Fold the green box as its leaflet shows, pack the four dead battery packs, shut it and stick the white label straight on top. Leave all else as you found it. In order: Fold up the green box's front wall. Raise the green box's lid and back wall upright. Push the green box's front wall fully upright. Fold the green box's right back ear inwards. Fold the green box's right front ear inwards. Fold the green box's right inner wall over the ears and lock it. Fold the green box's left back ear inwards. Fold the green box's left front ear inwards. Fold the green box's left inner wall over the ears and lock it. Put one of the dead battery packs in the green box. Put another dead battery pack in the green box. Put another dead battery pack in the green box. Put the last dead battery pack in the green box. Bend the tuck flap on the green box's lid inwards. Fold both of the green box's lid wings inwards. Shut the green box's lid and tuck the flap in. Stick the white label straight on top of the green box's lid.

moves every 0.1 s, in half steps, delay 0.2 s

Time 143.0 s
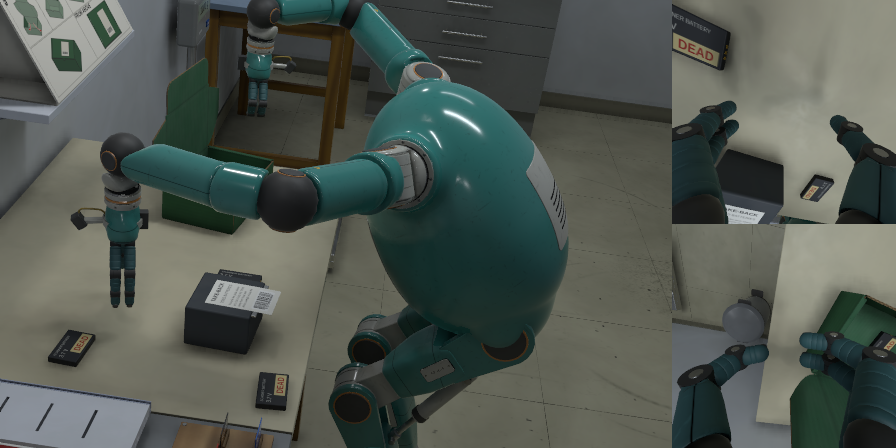C528 R476710772499600500516500401030t500476630i512523631m488523631e527659828 L434728608501600500483500599104t500561645i512440647m488440647e502666579

L455514396498534504500
L460516402498532501500
L473510435498522501500
L488506471498510501500
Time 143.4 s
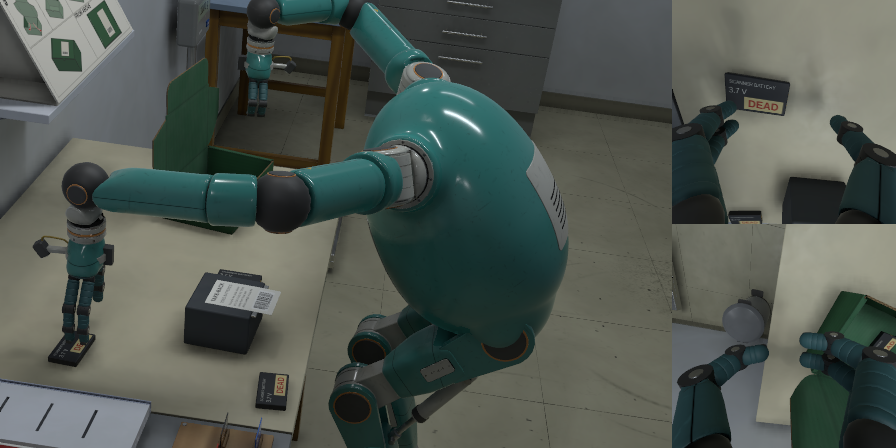C528 R476710772499600500516500401030t500476630i512523631m488523631e527659828 L424731585500600500508500600104t500561645i512440647m488440647e500667581

L497502492498504501500
hold
L498500501
hold
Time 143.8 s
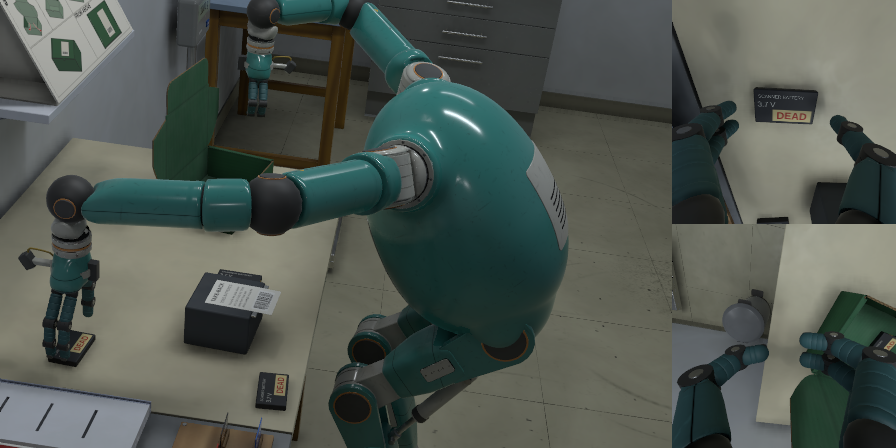C528 R476710772499600500516500401030t500476630i512523631m488523631e527659828 L422733579500600500516500599104t500561645i512440647m488440647e496669582

L498502501t500496500i500503500m500504500
L498512501i500504500
L497524502500502500500t500497500i500499500m500499500
L498530501t500495501i500502501m500502501
L497528500t500499500i500503500m500503500
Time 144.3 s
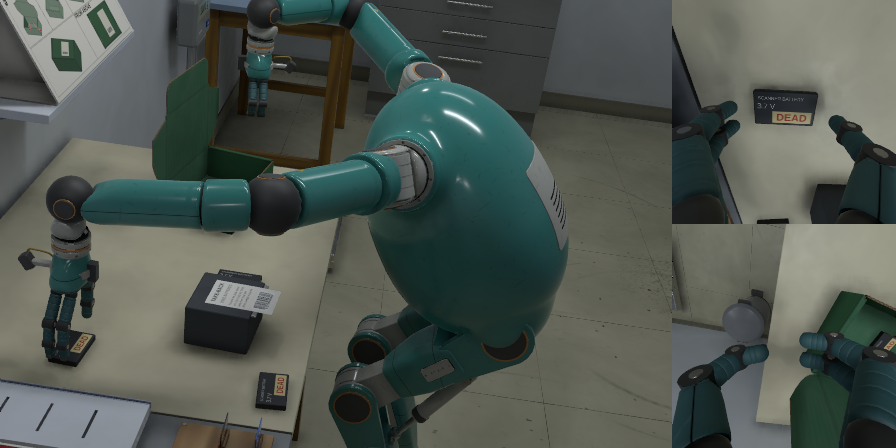C528 R476710772499600500516500401030t500476630i512523631m488523631e527659828 L421734579500600500516500599100t500559645i512442647m488442647e496670582

L500522500t500491500i500510500m500511500
L500516500t500491499i500510499m500510499
L500510500t500491500i500510500m500511499
Lt500494500i500512496m500512494
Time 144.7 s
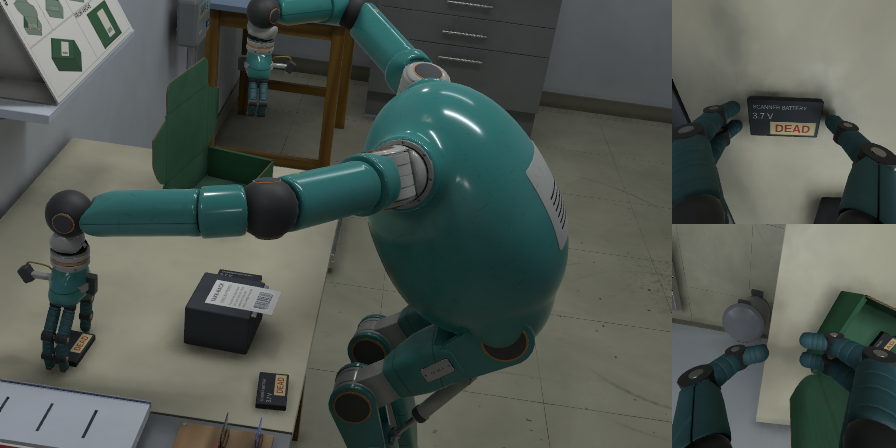C528 R476710772499600500516500401030t500476630i512523631m488523631e527659828 L421739579500600500517500599092t500555646i512445647m488446647e495672583

Lt500494499i500512493m500512492
Lt500504500i500508495m500504500
L501504502t500496501i500501503m500507503
L501500502t500488501i500503505m500510504
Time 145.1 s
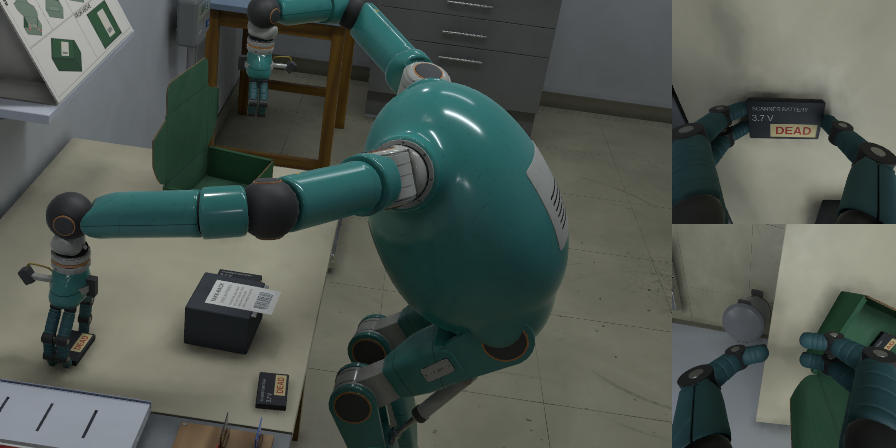C528 R476710772499600500516500401030t500476630i512523631m488523631e527659828 L421740579500600500517500599078t500550645i512455644m488455642e495672583

L501496502t500481500i500506504m500513501
L500490500i500509502
L500474500t500480498i500514499m500518492
L500462500t500481498i500514499
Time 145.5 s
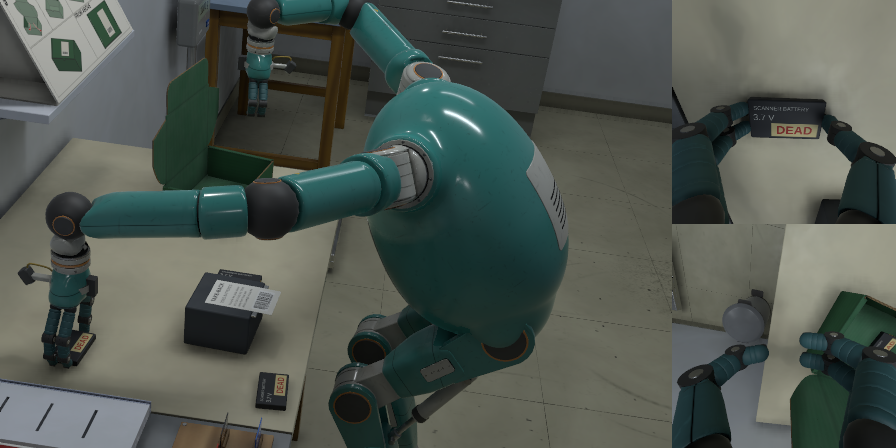C528 R476710772499600500516500401030t500476630i512523631m488523631e527659828 L421740579500600500517500599078t500550646i512455646m488456645e495672583

L500474500
Lt500481499m500516496
hold
hold
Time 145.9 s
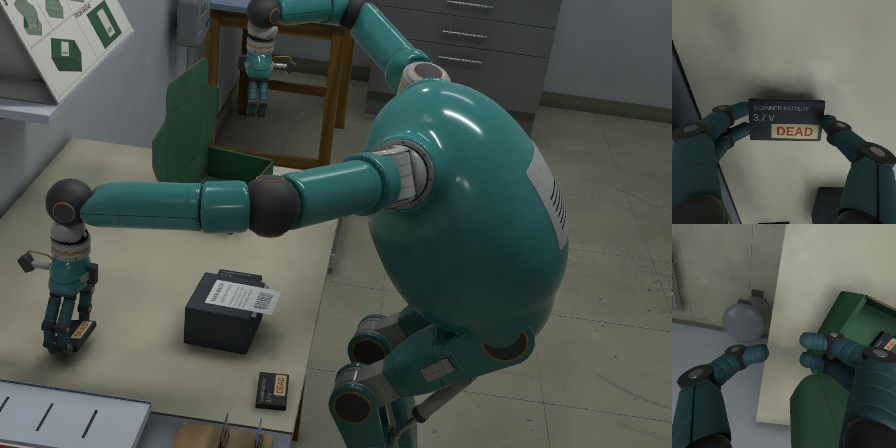C528 R476710772499600500516500401030t500476630i512523631m488523631e527659828 L421734579500600500517500599076t500550645i512456646m488457641e496670582

L513484540500486500500
L526472583500470500500
L534472603500462500500
L535480607502460499500
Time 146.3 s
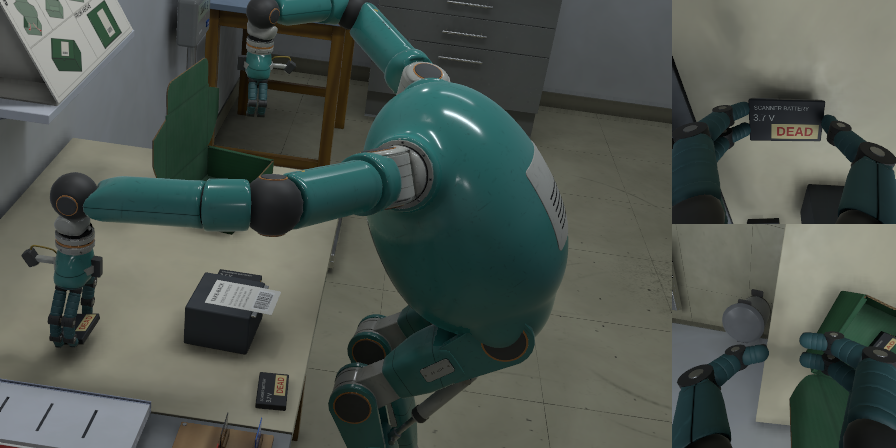C528 R476710772499600500516500401030t500476630i512523631m488523631e527659828 L423732585500600500510500600076t500550645i512456646m488457641e497669582

L534482610502460499500
L537482610502460499500
L537482610502460499500e487492510
L537484610502460499500e481492515
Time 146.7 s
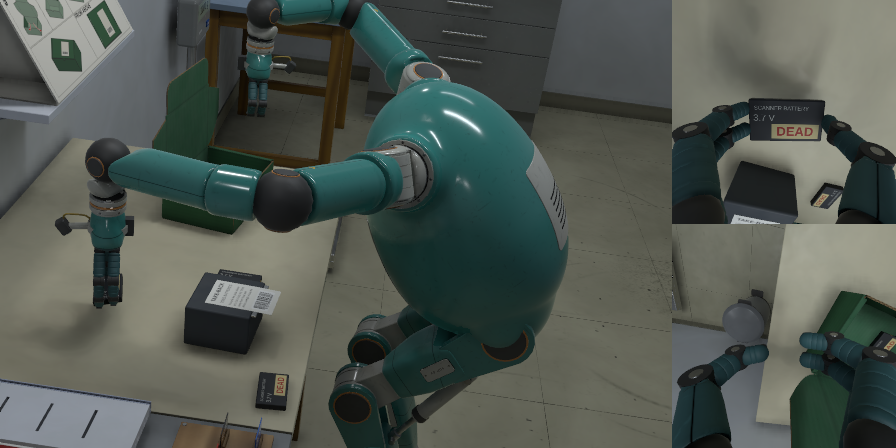C528 R476710772499600500516500401030t500476630i512523631m488523631e527659828 L431727608500600499480501598076t500550645i512456646m488457641e500666580

L535484612502460499500
L535484612502462499500
L536482609502472499500
L537482610502482499500
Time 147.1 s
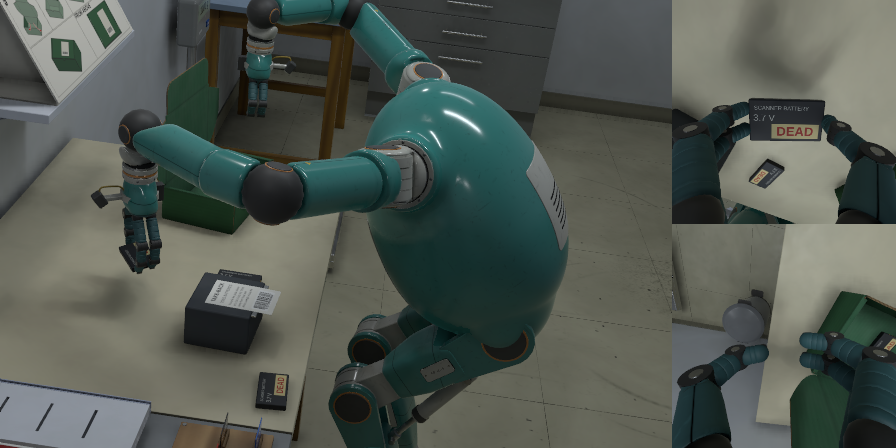C528 R476710772499600500516500401030t500476630i512523631m488523631e527659828 L439724633500600500452500588076t500550645i512456646m488457641e496665583

L537484610500486500500
L535484612500488500500e448496553
L535482612502488499500e446490564
L536482609502486499500
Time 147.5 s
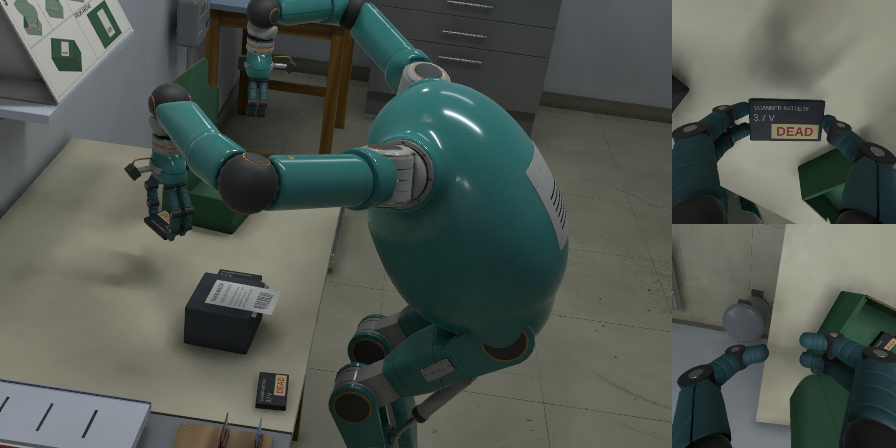C528 R476710772499600500516500401030t500476630i512523631m488523631e527659828 L447720657500600499440500580076t500550645i512456646m488457641e487666591

L537486610500486500500
L537488610500482500500
L535492612502464499500
L533496611502444499500e463490596
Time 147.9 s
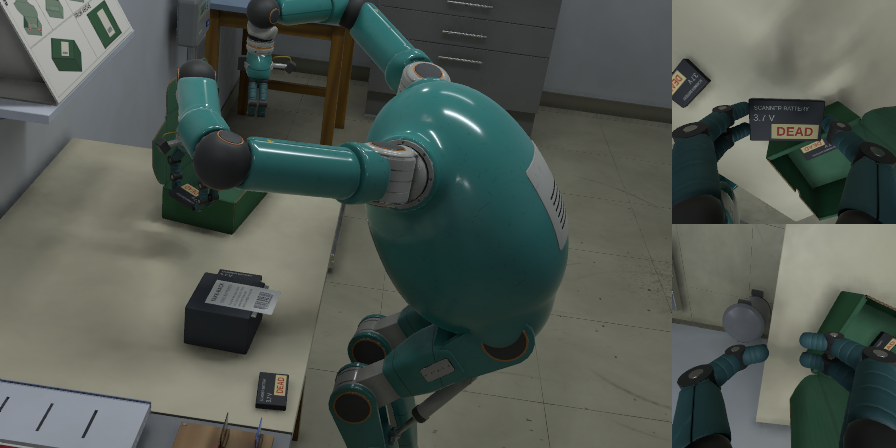C528 R476710772499600500516500401030t500476630i512523631m488523631e527659828 L455716682500600499432500573076t500550645i512456646m488457641e475665607

L530504608500436500500e472484598
L526514599500438500500
L512544571502458499500
L496574541503480500500
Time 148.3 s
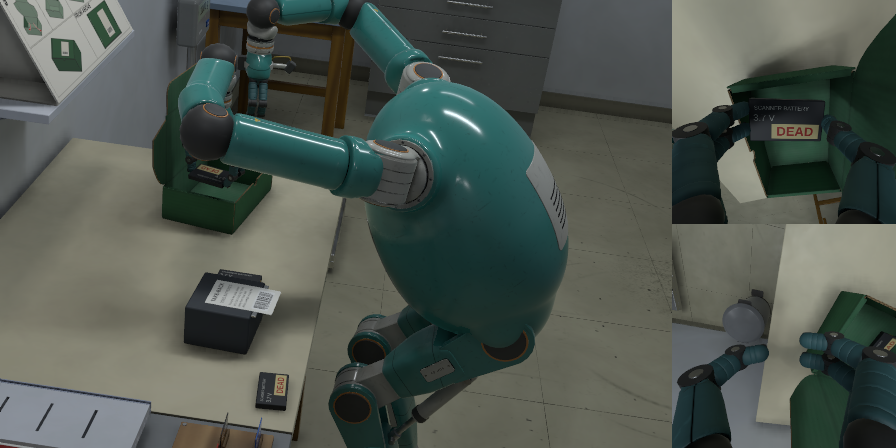C528 R476710772499600500516500401030t500476630i512523631m488523631e527659828 L462717706500600499408501540076t500550645i512456646m488457641e466663629

L491580517
L492570503
L497546500
L500524500t500486499i500509499m500511499
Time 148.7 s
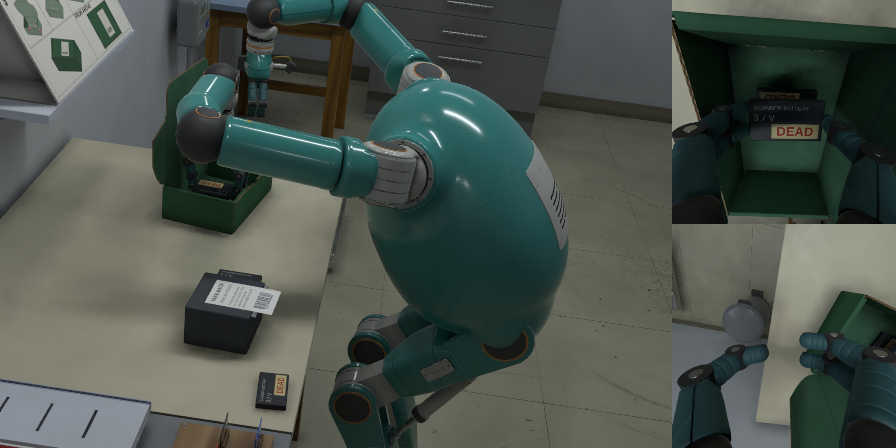C528 R476710772499600500516500401030t500476630i512523631m488523631e527659828 L462731714501600500404501526076t500550645i512456646m488457641e463669639

L500508500t500495500i500503500m500504500
L499506498t500501500i500499501m500499501
Lt500502500i500498501m500498503
Lt500503500i500497500m500498504
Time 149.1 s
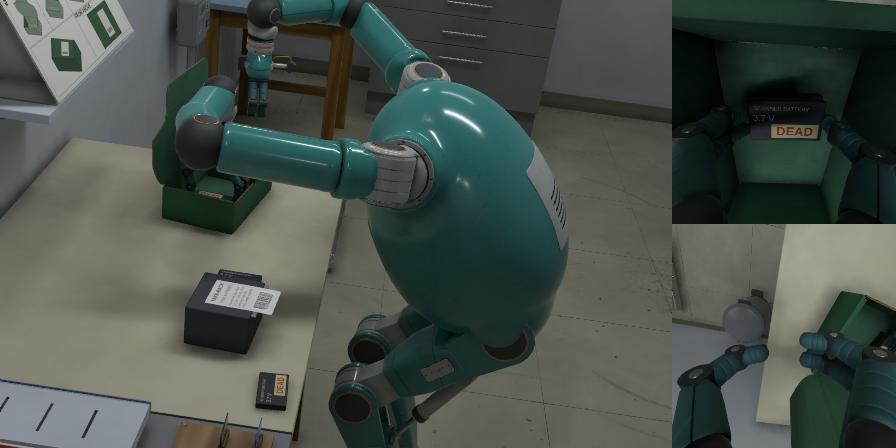C528 R476710772499600500516500401030t500476630i512523631m488523631e527659828 L462736714500600500404500527078t500550645i512455646m488456642e463672639

Lt500504500i500496500m500496504
Lt500504500i500495500m500493502
Lt500501500m500495501
Lt500498500
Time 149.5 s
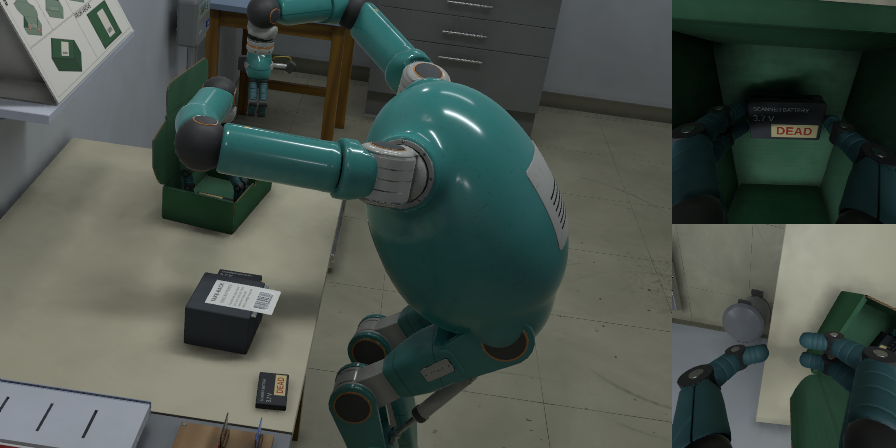C528 R476710772499600500516500401030t500476630i512523631m488523631e527659828 L462736714500600500404500527085t500554645i512452646m488452646e463673639

Lm500500501
hold
Lm500501500
L500496500
L502484499
L506444498
L511408494
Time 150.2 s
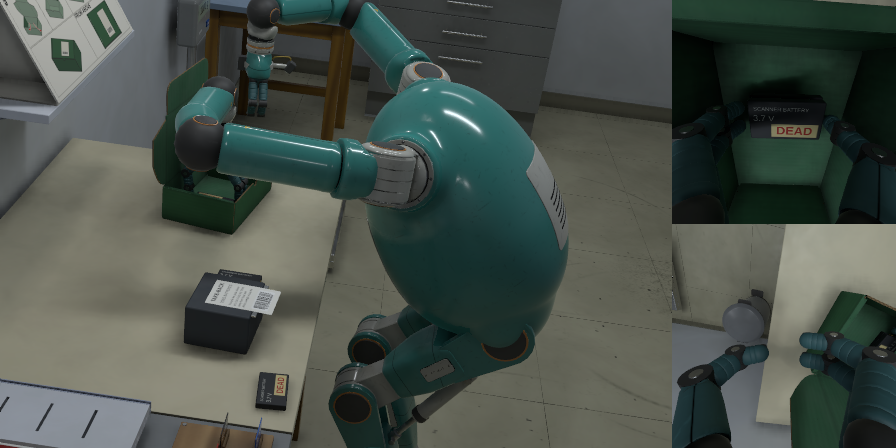C528 R476710772499600500516500401030t500476630i512523631m488523631e527659828 L462736714500600500404500527087t500553645i512449647m488449647e463672639

L516406472500510500500
L518430445499522498500t500504500i500496500m500496500e517462449
L517458414499532498500t500509500i500491500m500491500e523478419
L515480392500542500500t500508500e533490399
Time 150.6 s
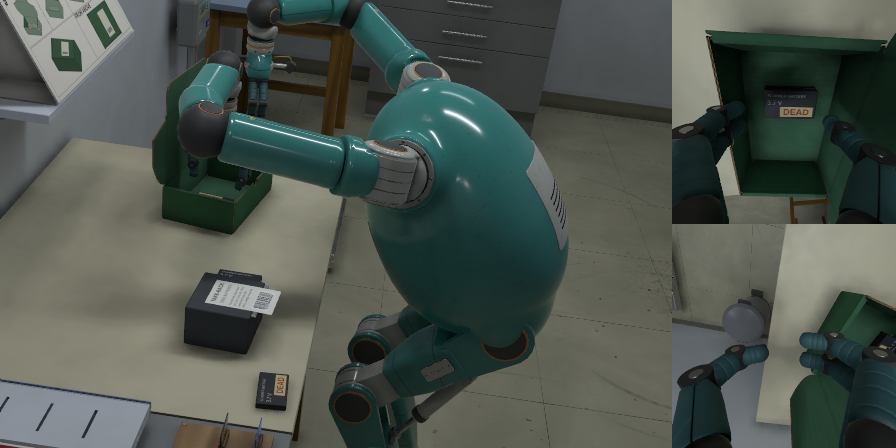C528 R476710772499600500516500401030t500476630i512523631m488523631e527659828 L464720711500600501404500530087t500553645i512449647m488449646e464665636

L514490383500546500500
L514490383499546498500
L514492383497546500500
L514492383497546500500
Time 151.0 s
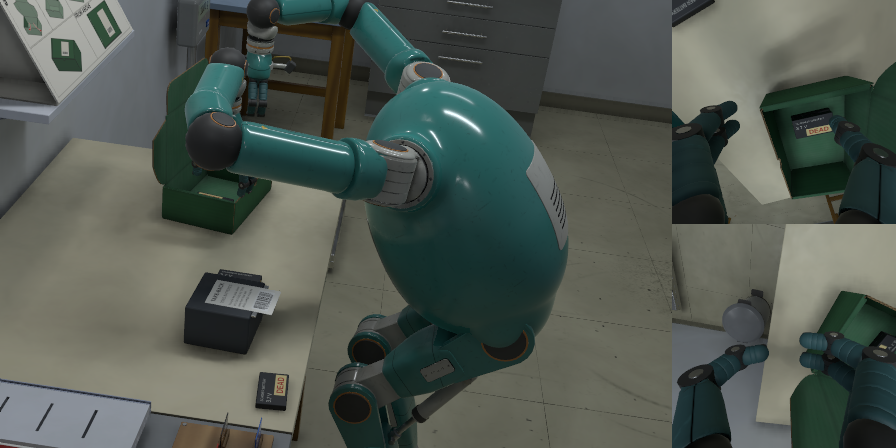C528 R476710772499600500516500401030t500476630i512523631m488523631e527659828 L467714689500600501417499556103t500561645i512441647m488441646e472662614

L518492383499542498500
L525496385500538500500
L535500388500532500500
L541504390499528498500
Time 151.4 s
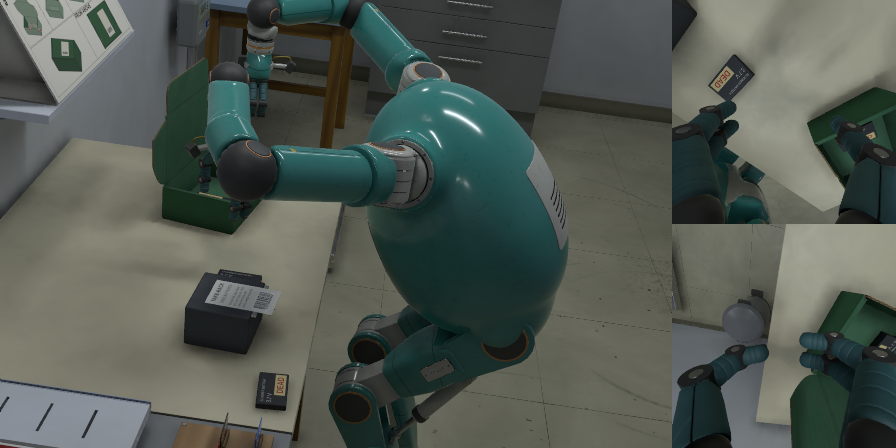C528 R476710772499600500516500401030t500476630i512523631m488523631e527659828 L472712660500600500443500582104t500561645i512440647m488440646e495661586

L544504390499524498500
L547504391500524500500e650490455
L545506392500524500500e648500469
L544506390500524500500e643506486
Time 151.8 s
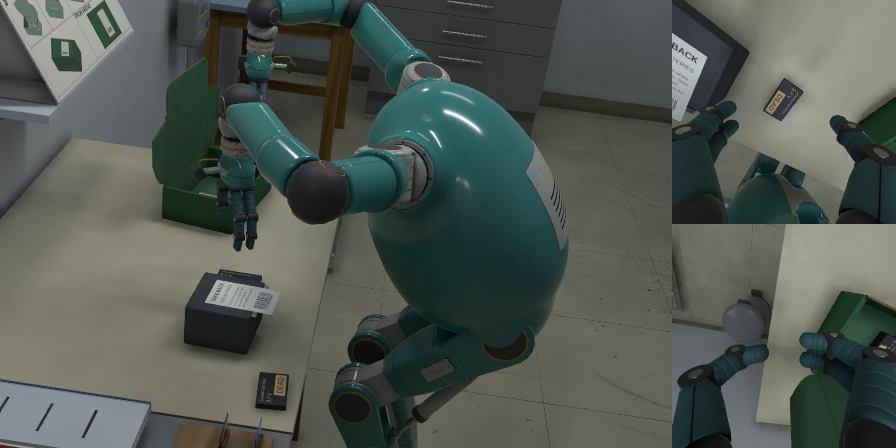C528 R476710772499600500516500401030t500476630i512523631m488523631e527659828 L479712639500600500459500591104t500561645i512440647m488440646e518659574

L544506390497524500500e634510497
L542504397497522500500e616514506
L531504426499516498500e579514507
L518502458500510500500e533534500
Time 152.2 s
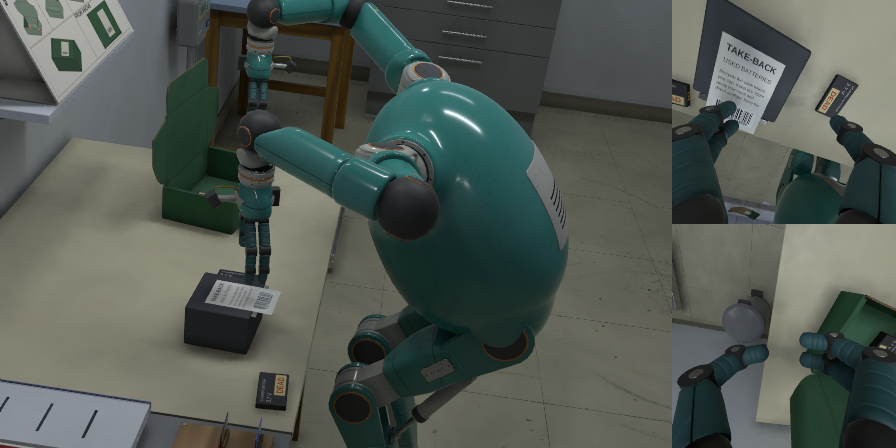C528 R476710772499600500516500401030t500476630i512523631m488523631e527659828 L491714612500600500479500598104t500561645i512440647m488440646e556661571

L507500477497506500500e501572484
L501500489e486564485
hold
L500500500
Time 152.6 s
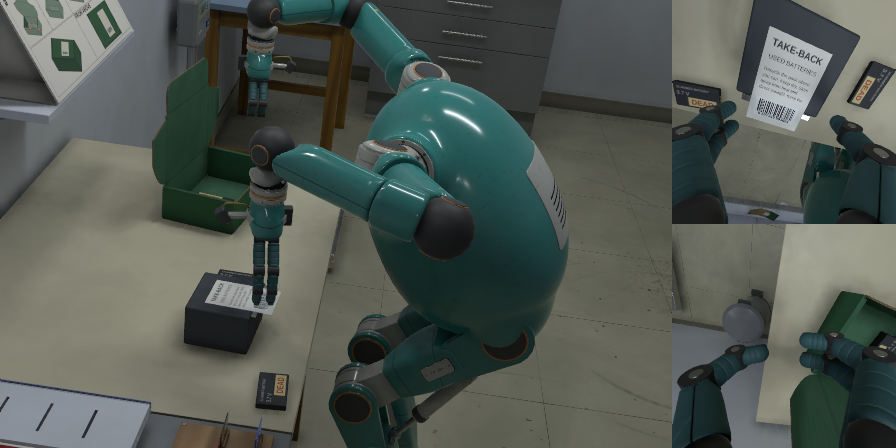C528 R476710772499600500516500401030t500476630i512523631m488523631e527659828 L494714603500600500485500599104t500561645i512440647m488440646e560669570

L500500500500500500500
L500500500
hold
hold
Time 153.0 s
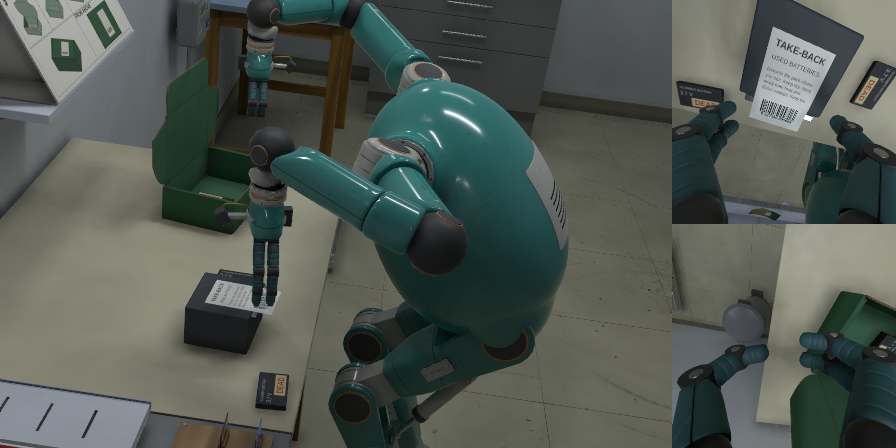C528 R476710772499600500516500401030t500476630i512523631m488523631e527659828 L494714602500600500486500599104t500561645i512440647m488440646e559672569

B496501500
B485504500
B470509499
B457513499
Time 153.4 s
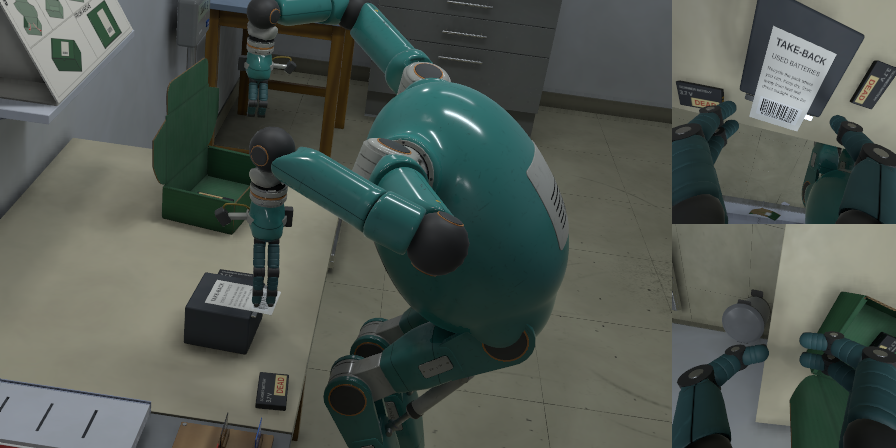C528 R478711772500600500516500401030t500476630i512523631m488523631e529659826 L496714602501600500485500599104t500561645i512440647m488440646e561672568

B450515499
B450515499
B456513498
B467509499
